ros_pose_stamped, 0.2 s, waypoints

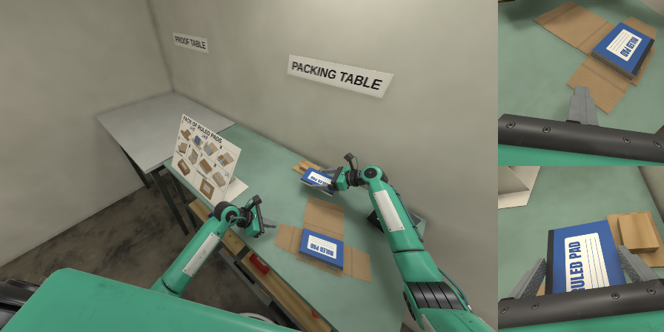R 730 -189 992, 34 74 -58, 91 -42 0, 104. L 488 -6 949, 27 -77 -57, -94 -33 0, 0. Base. Camera 136 16 1591, 71 15 -69, 20 -98 0
right_pose: {position: {x: 0.7304, y: -0.1890, z: 0.9916}, orientation: {x: -0.751, y: -0.477, z: -0.384, w: 0.246}}
right_gripper: {position: 0.1044}
left_pose: {position: {x: 0.4879, y: -0.0058, z: 0.9486}, orientation: {x: 0.725, y: -0.512, z: 0.377, w: 0.266}}
left_gripper: {position: 0.0000}
base: {forward: 0.0000, left: 0.0000, turn_left: 0.000}

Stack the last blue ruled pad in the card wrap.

right_pose: {position: {x: 0.6756, y: -0.1945, z: 0.9914}, orientation: {x: -0.738, y: -0.494, z: -0.379, w: 0.260}}
right_gripper: {position: 0.0920}
left_pose: {position: {x: 0.4877, y: -0.0059, z: 0.9487}, orientation: {x: 0.725, y: -0.512, z: 0.377, w: 0.266}}
base: {forward: 0.0001, left: 0.0001, turn_left: 0.000}
